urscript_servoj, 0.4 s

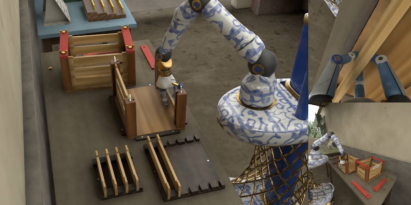R joints 45 47 -1 109 4 31 -49, 352 -282 811, -6 11 -99, 100 1 -6, 5, tips 0 -11 147, 9 5 146, -9 5 146. Torso joints 580. Base. Camera 819 1202 1953, -21 -78 -59, -97 26 0
servoj([0.7775, 0.8265, -0.0119, 1.9002, 0.0751, 0.5377, -0.8574])
rq_move(246)
set_thumb([0.000, -0.011, 0.147])
set_index([0.009, 0.005, 0.146])
set_middle([-0.009, 0.005, 0.146])
set_torso([0.580])
set_base([0.000, 0.000, 0.0000])

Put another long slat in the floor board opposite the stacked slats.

servoj([0.7778, 0.8271, -0.0121, 1.9007, 0.0749, 0.5369, -0.8575])
rq_move(237)
set_thumb([0.000, -0.013, 0.146])
set_index([0.012, 0.007, 0.147])
set_middle([-0.013, 0.007, 0.146])
set_base([0.000, 0.000, 0.0004])
